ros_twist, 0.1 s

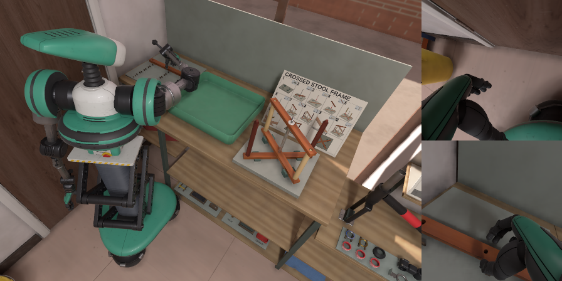R 724 -160 892, 17 27 -95, 86 -51 0, 38, tips 15 20 125, 24 73 126, 6 74 125, -10 40 66, -21 39 59. L -5 334 321, 5 -47 -88, 40 -80 45, 96, tips 15 12 123, 21 -106 124, 4 -106 125, -13 -107 122, -28 -104 102. Base. Camera -732 -460 1829, 66 -1 -75, 6 -100 6

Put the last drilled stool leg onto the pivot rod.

right_twist: {linear: {x: 0.004, y: 0.001, z: -0.048}, angular: {x: 0.00, y: 0.00, z: 0.00}}
right_gripper: {position: 0.038}
right_thumb: {thumb_x: 0.000, thumb_y: 0.000, thumb_z: 0.000}
right_index: {index_x: 0.000, index_y: 0.000, index_z: 0.000}
right_middle: {middle_x: 0.000, middle_y: 0.000, middle_z: 0.000}
right_ring: {ring_x: 0.000, ring_y: 0.000, ring_z: 0.000}
right_little: {little_x: 0.000, little_y: 0.000, little_z: 0.000}
left_twist: {linear: {x: 0.000, y: 0.000, z: 0.000}, angular: {x: 0.00, y: 0.00, z: 0.00}}
left_gripper: {position: 0.096}
left_thumb: {thumb_x: 0.000, thumb_y: 0.000, thumb_z: 0.000}
left_index: {index_x: 0.000, index_y: 0.000, index_z: 0.000}
left_middle: {middle_x: 0.000, middle_y: 0.000, middle_z: 0.000}
left_ring: {ring_x: 0.000, ring_y: 0.000, ring_z: 0.000}
left_little: {little_x: 0.000, little_y: 0.000, little_z: 0.000}
cmd_vel: {linear: {x: 0.000, y: 0.000}, angular: {z: 0.00}}
